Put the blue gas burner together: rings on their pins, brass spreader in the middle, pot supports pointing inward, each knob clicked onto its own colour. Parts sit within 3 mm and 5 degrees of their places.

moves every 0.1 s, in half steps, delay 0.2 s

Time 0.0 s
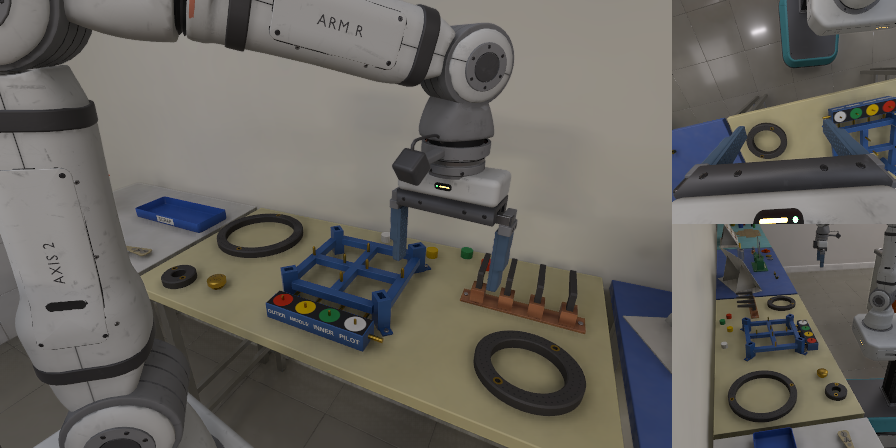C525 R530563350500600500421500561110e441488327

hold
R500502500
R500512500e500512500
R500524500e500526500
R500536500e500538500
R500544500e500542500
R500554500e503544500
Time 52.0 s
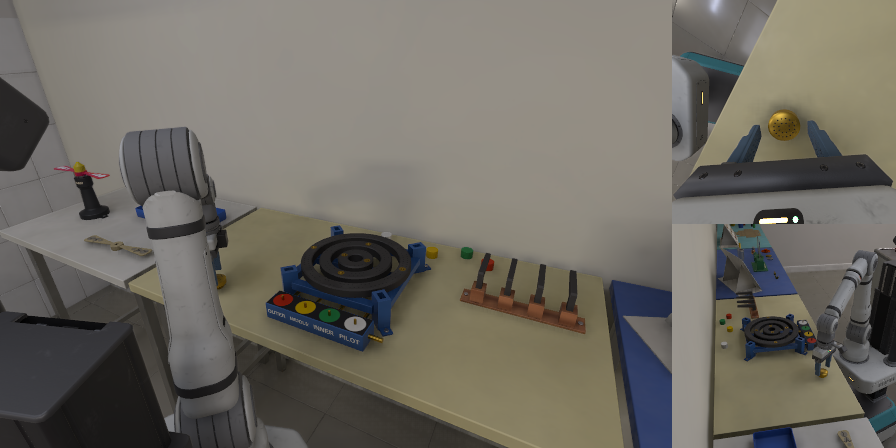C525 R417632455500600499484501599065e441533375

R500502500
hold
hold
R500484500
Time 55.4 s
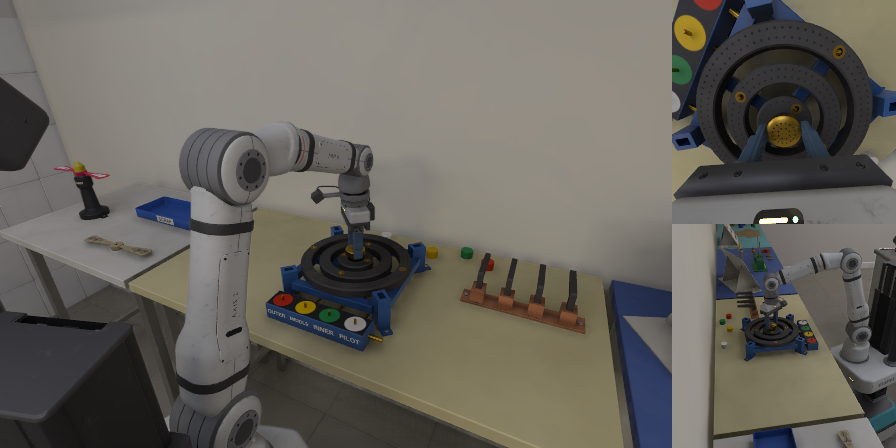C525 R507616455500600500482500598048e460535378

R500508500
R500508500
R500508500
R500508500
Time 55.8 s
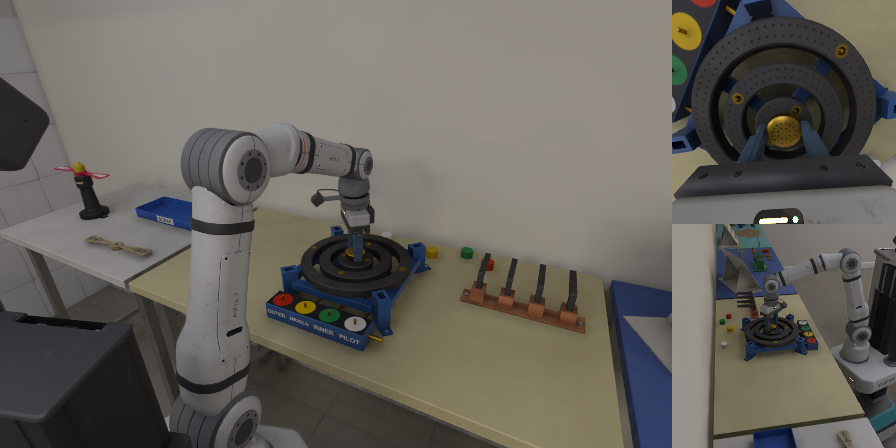C525 R507618455500600500482500598048e460535379

hold
R499502499
hold
hold
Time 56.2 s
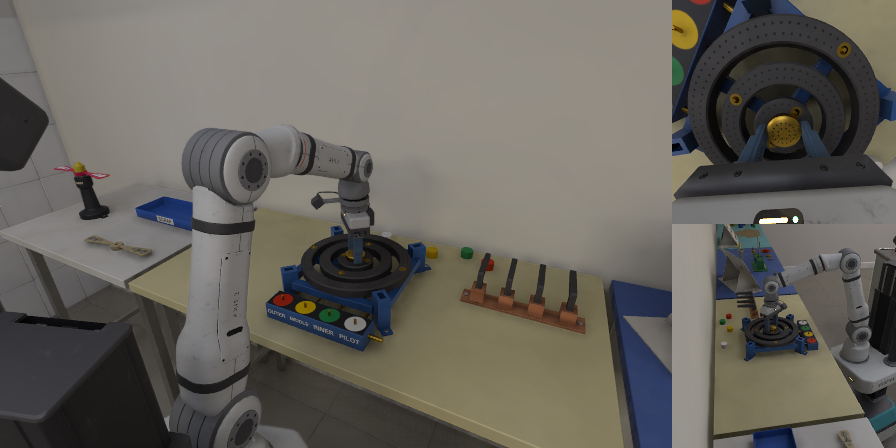C525 R507619455500600500482500598048e461535379

R500502500500500500511
hold
hold
hold
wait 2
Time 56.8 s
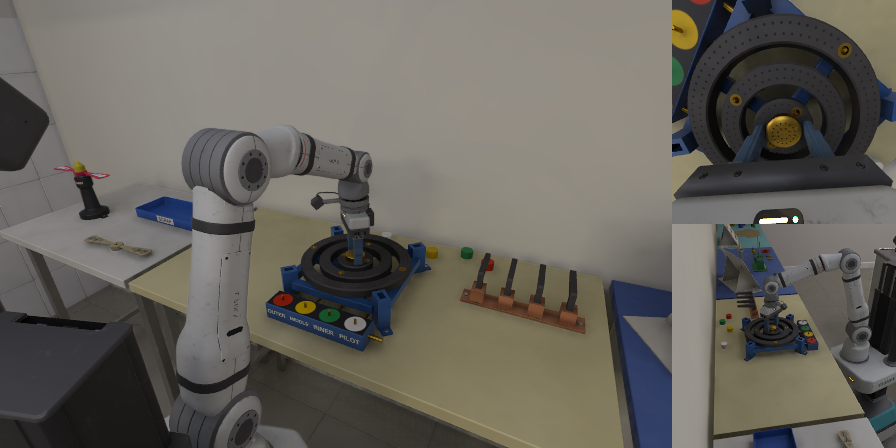C525 R507620455500600500482500598059e461535379

R500494500
R501482499
R512466495500496500472
R537454488500486500500
R568454480500476500500
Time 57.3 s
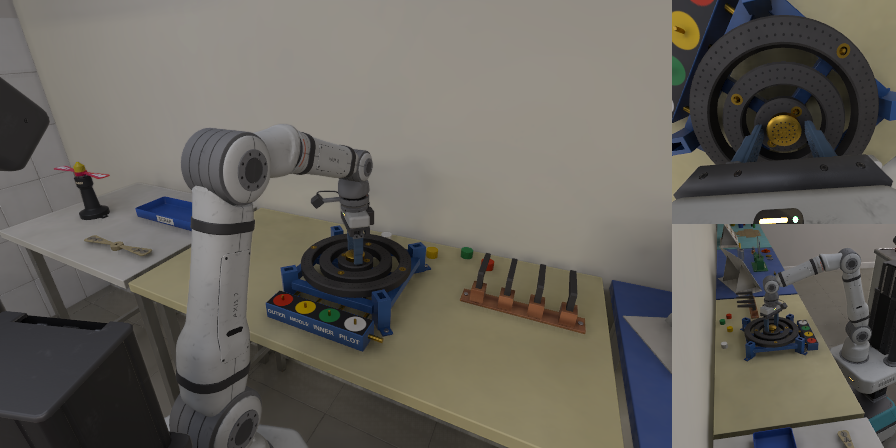C525 R507617455500600500482500598059e460535378

R599472470500466500500
R615488464500458500500
R622496463500456500500
R622498463500456500500
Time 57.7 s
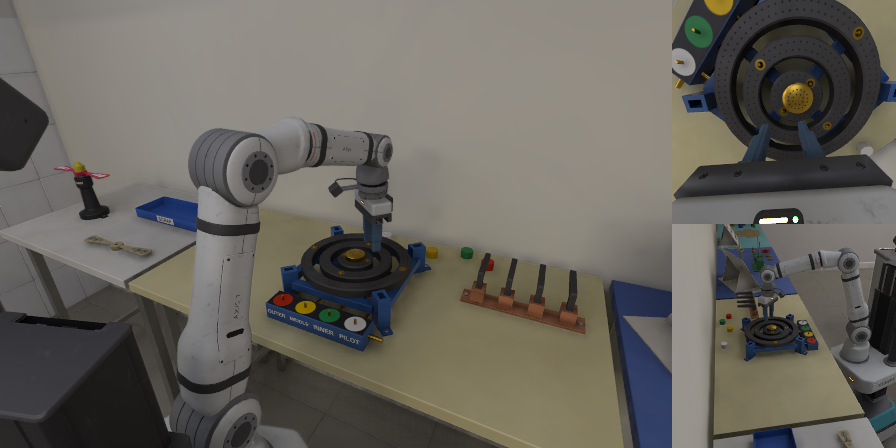C525 R524609450500600500462500593031e467536379

R624498461500456500500
R623498460499456499500
R621496461499456499500
R617500465499458499500
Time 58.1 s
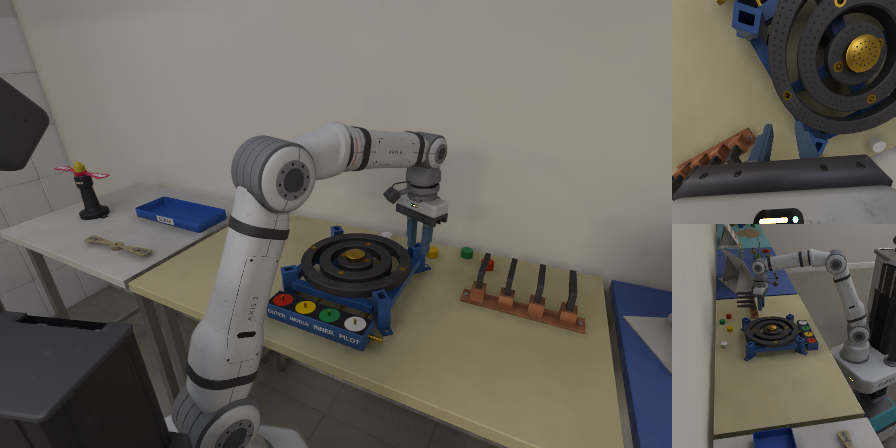C525 R553608441499600500431499573031e481542383

R605506468501462499500
R581512473501470499500
R548522484499482499500
R522526494499492499500
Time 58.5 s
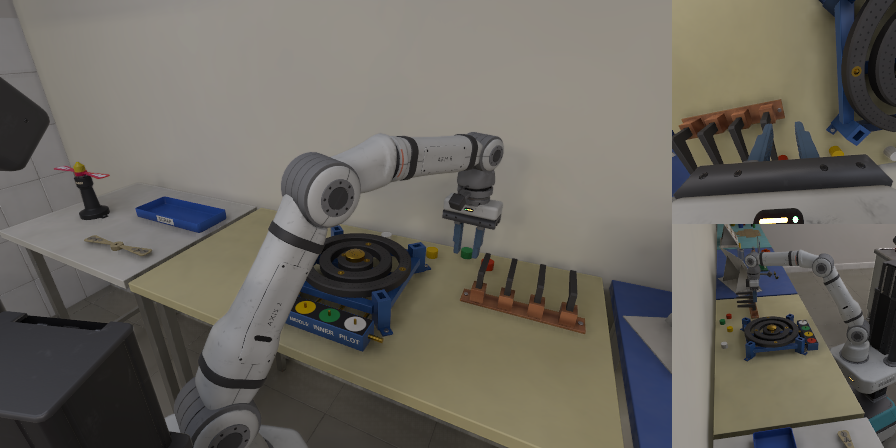C525 R575609434499600500414499551031e496550386

R507516499
R501506499
hold
hold
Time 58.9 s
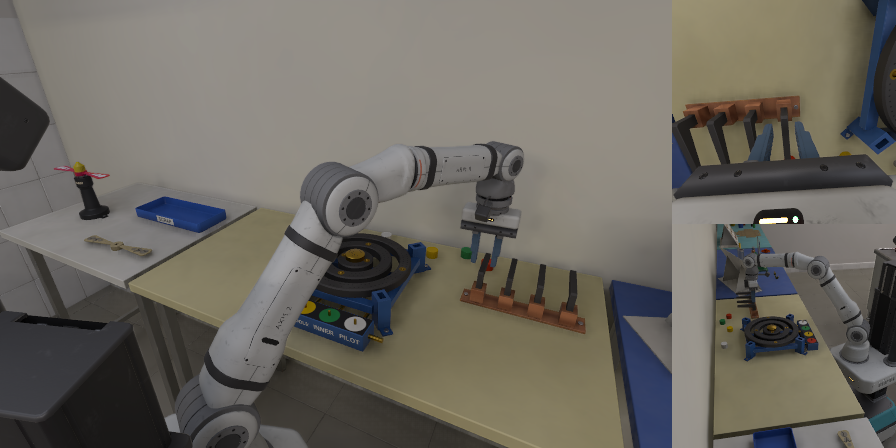C525 R578613433500600500412500548031e499552386

hold
R499506501
R499514501
R499526501500502500500
R499536501
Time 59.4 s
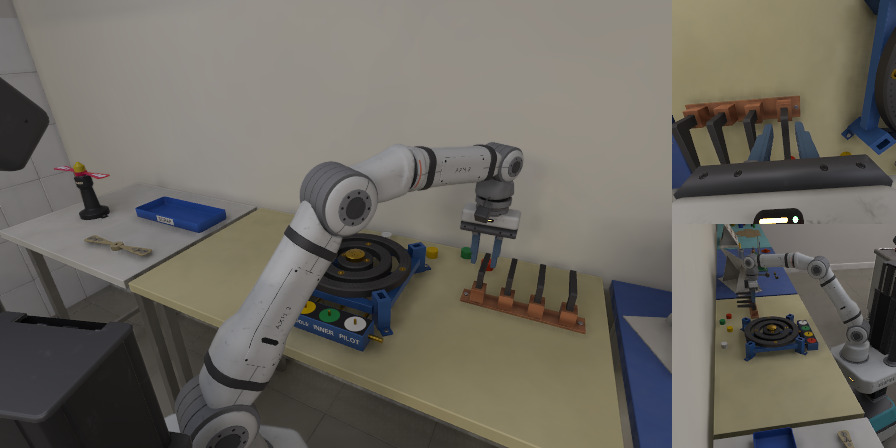C525 R578614434500600500412500548031e498552386

R499540501
R500536500500500500469
R500526500
R500516500
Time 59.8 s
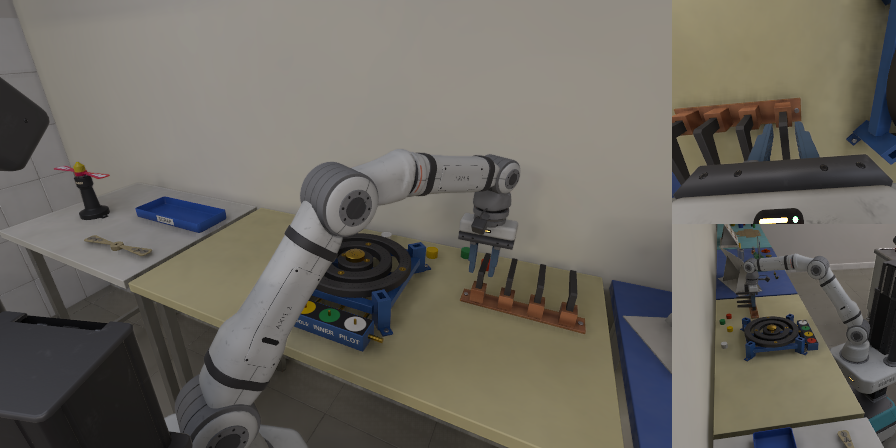C525 R578622434500600500413500549031e499552387

R500506500
hold
hold
R500488500
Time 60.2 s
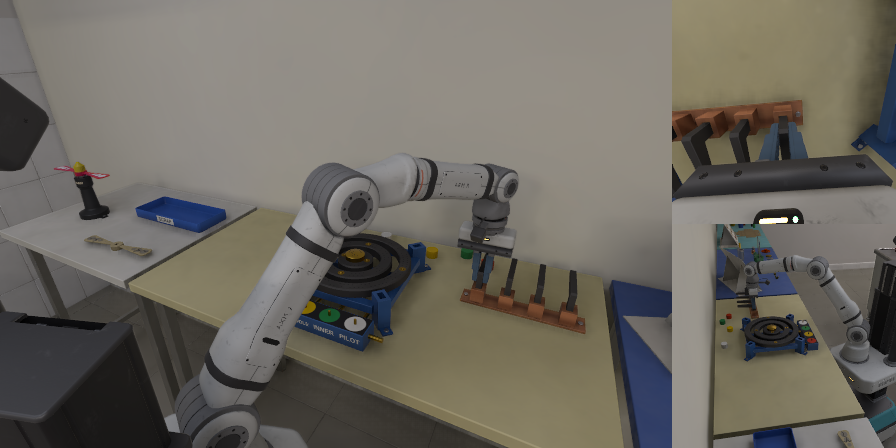C525 R578624434500600500413500549012e499552387

R500470500
R497438500
R488418495501496499500
R454418488501484499500
R419432476503470500500
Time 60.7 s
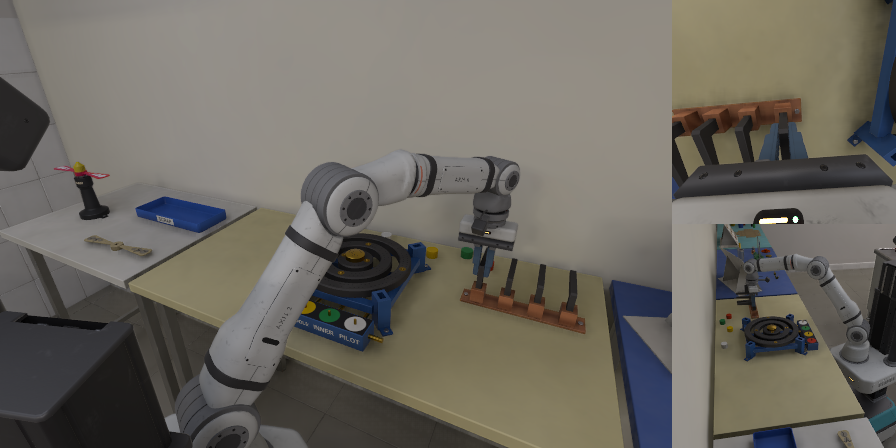C525 R578616434500600500413500549012e497551386

R394454469503460500500
R386474465503456500500
R382484464500454500500
R382486464500454500500
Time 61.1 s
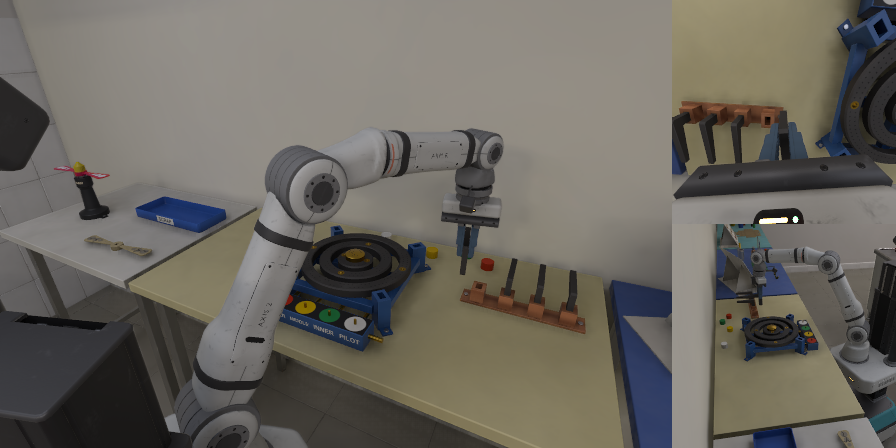C525 R556604427500600502403500523012e478539376

R382486464503456500500
R384486464504456502500
R396492467501460501500
R412500474501468501500
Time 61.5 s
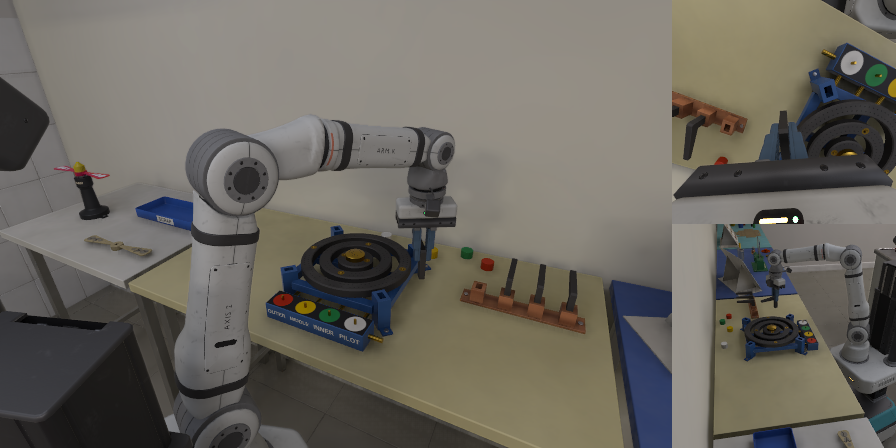C525 R534601420500600503400501494012e457532363

R446514484501478501500
R474522491
R493520498499496501500
hold
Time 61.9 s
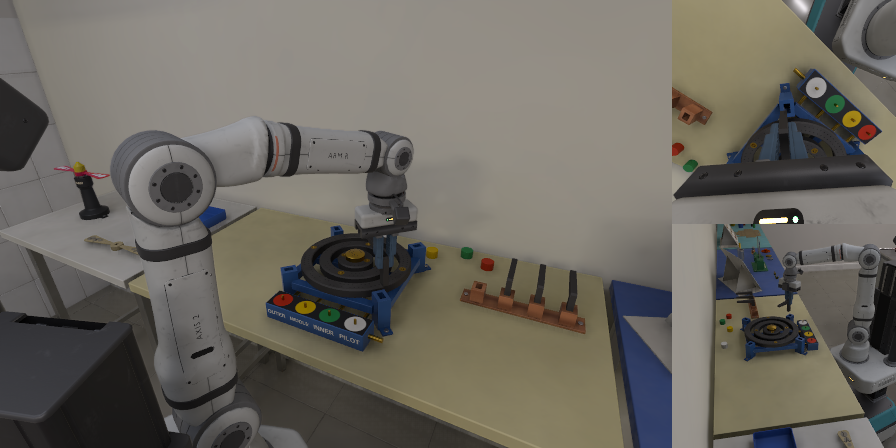C525 R519603415499600504404501473012e447531356

hold
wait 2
R500500500
R501506499501502499500
R503510497
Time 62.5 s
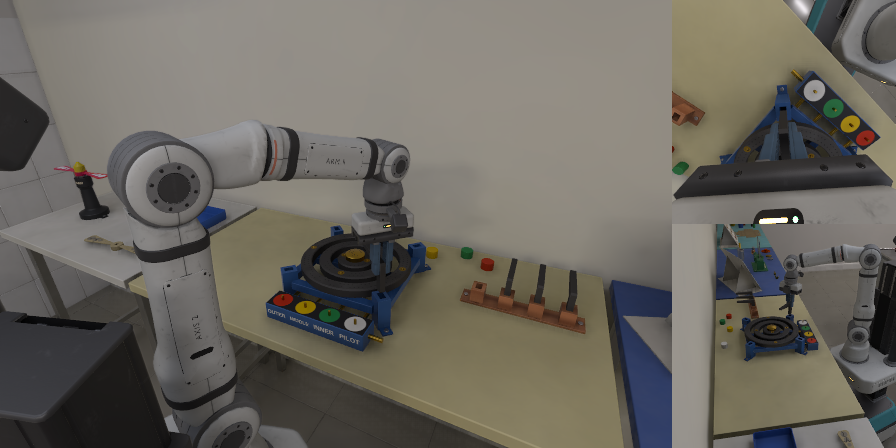C525 R518605415499600503404500472012e447531357

R503510497
R501508499
R500508500
R500508500
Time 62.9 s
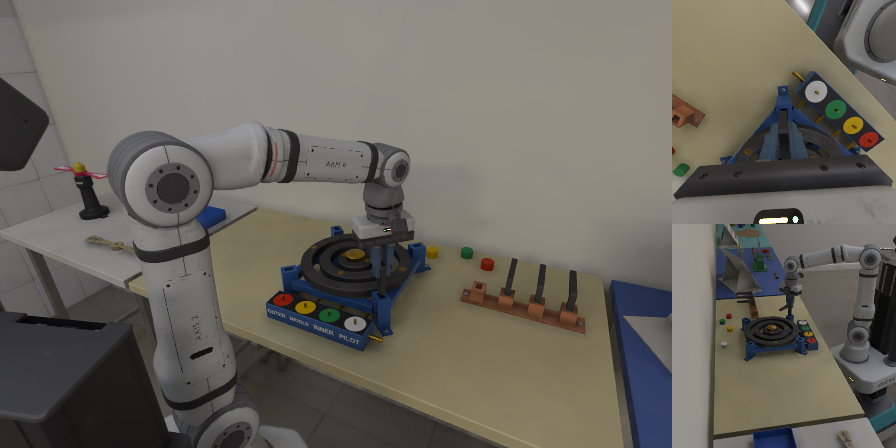C525 R519607415499600504404500473012e447531357

R500508500
R500510500
R500510500
R500508500
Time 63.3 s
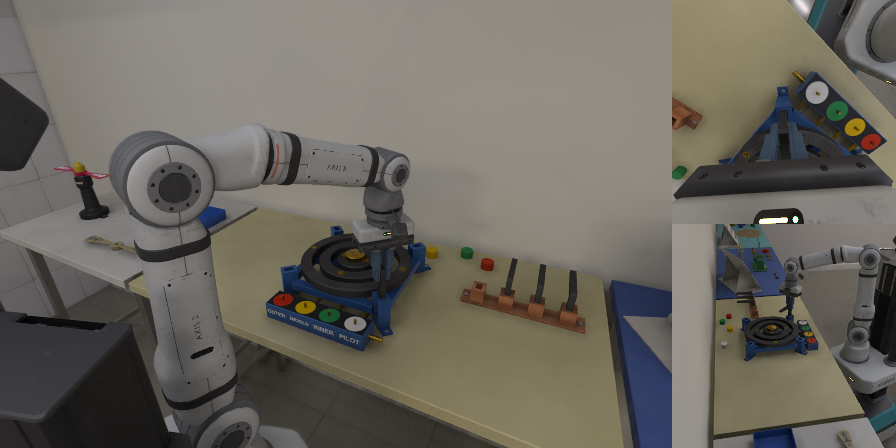C525 R519609415499600504404500473012e448531357

R500508500
R500508500
R500508500
R500510500
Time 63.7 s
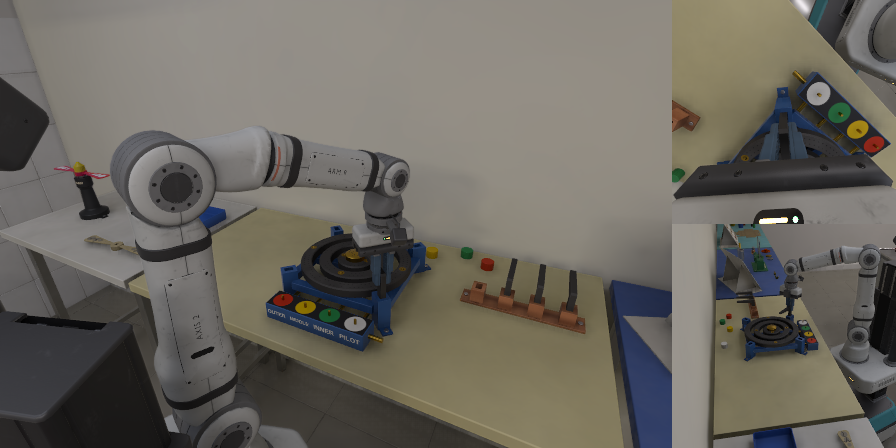C525 R519611415500600504404501473012e448531357

R500510500
R500508500
R500508500
R500508500
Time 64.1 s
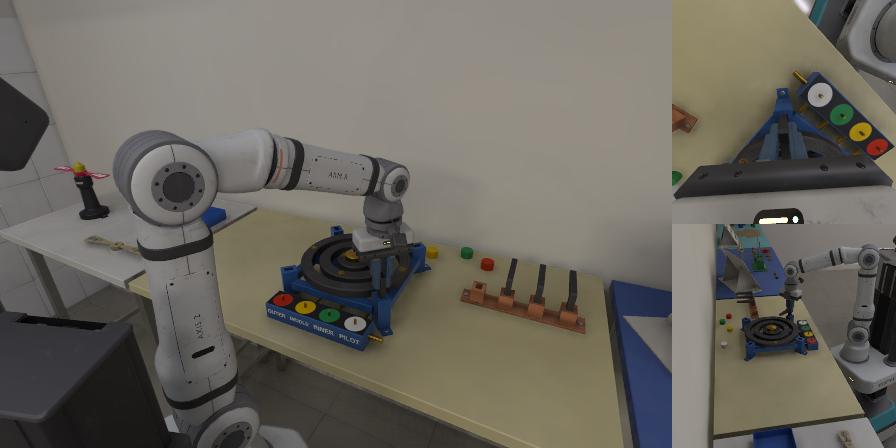C525 R519614415499600504404500473012e448531357

R500508500
hold
hold
R500498500
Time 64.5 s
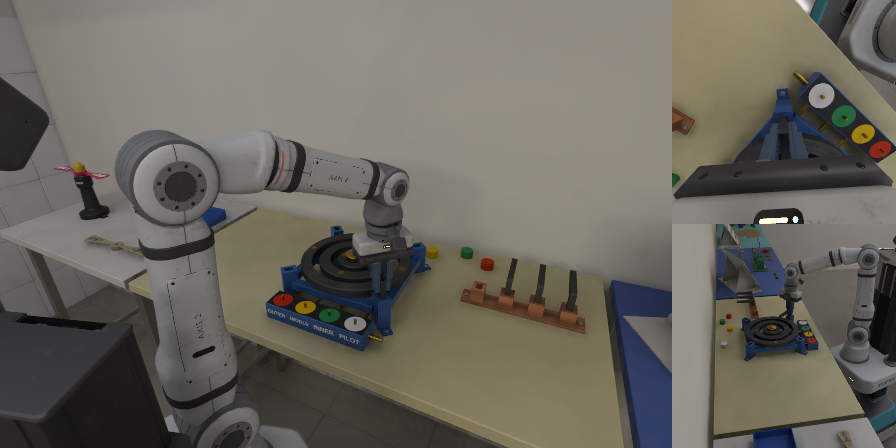C525 R519615415500600504404500473012e449531358

hold
hold
hold
R500500500500500500510
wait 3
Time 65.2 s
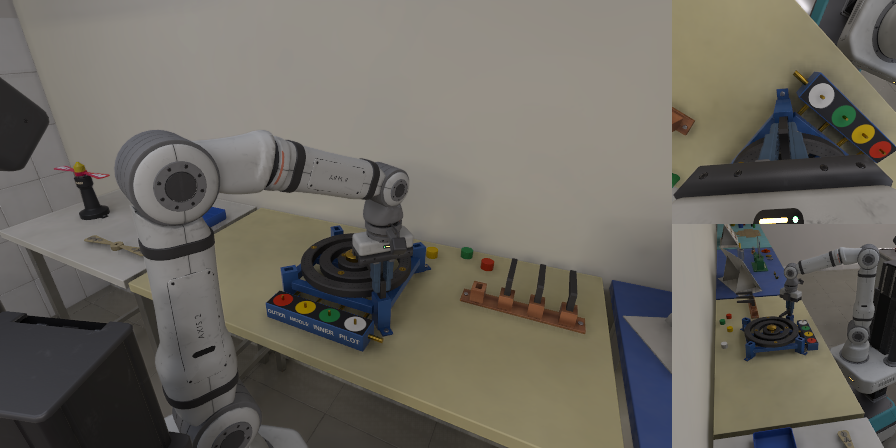C525 R519615415500600503404500473022e449531358

R500498500
R500488500
R500474500
R503446500
R513424502500504500508
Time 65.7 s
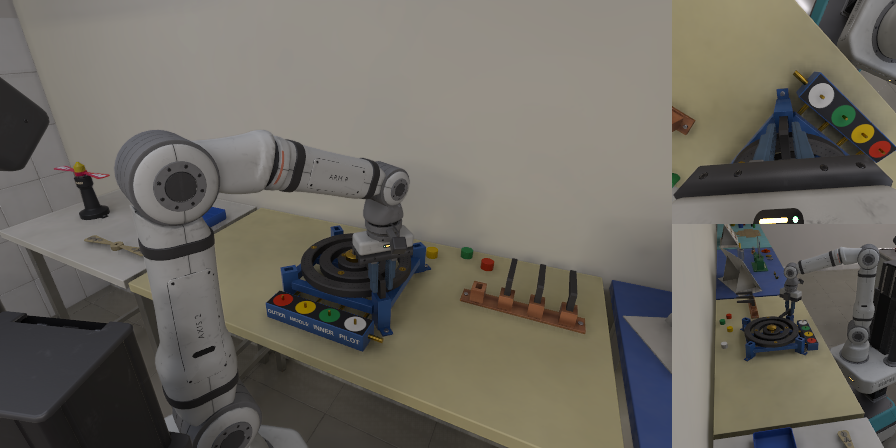C525 R519614415499600504404500473022e448531357

R546428507500514500500
R583450512500526500500
R608484516499534501500
R617508516497538500500
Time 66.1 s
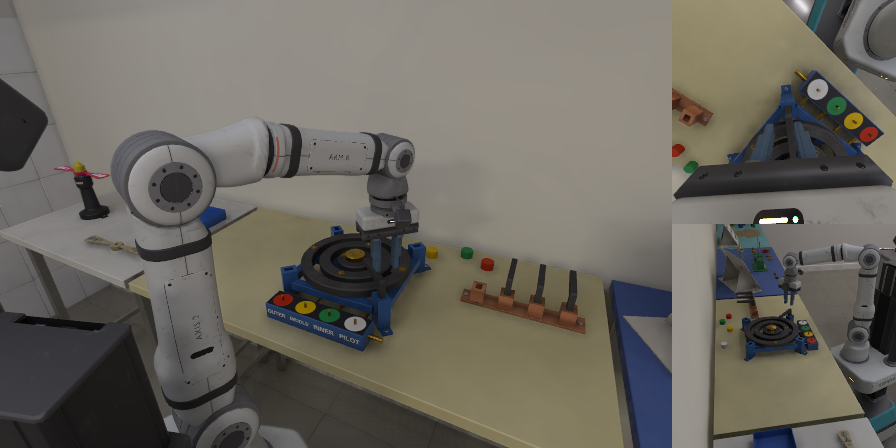C525 R525599416500600504402501480030e453532360

R621522518497538500500
R621522518499538499500
R621522518499538499500
R622522519499538499500
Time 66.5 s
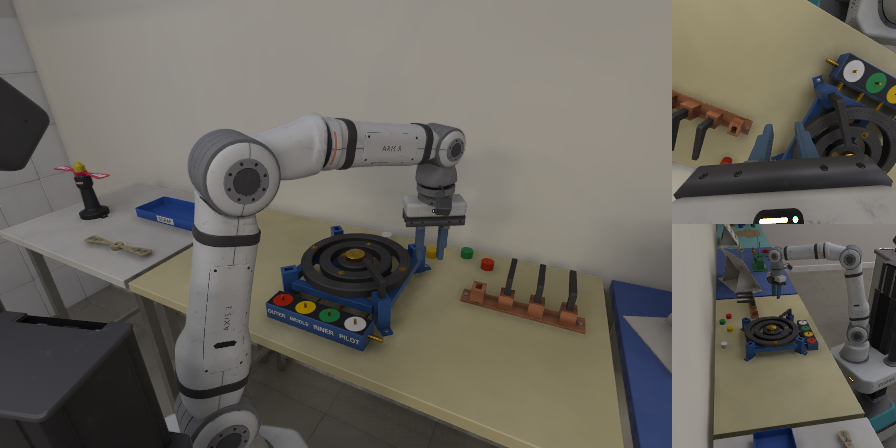C525 R550601420500600502400500507030e473536372

R621524518497538500500
R617524516499538501500
R603526516500532500500
R584528513499526499500
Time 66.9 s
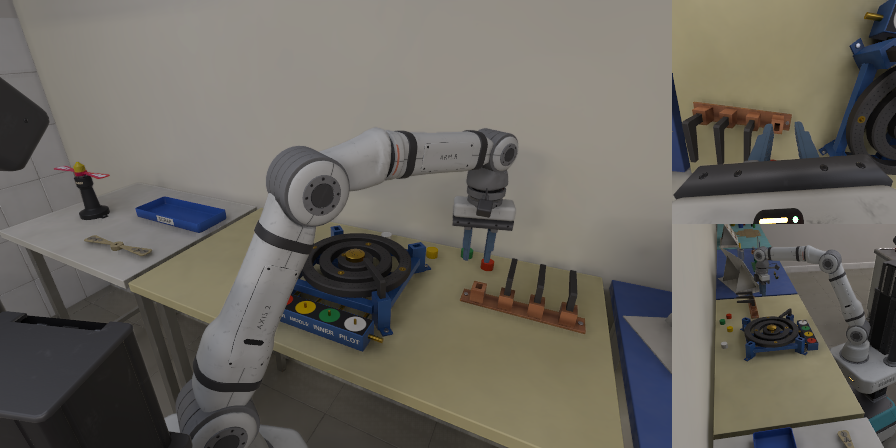C525 R575605424500600501406500535030e496549381

R551530508499516499500
R524532503501508499500
R507518502
hold
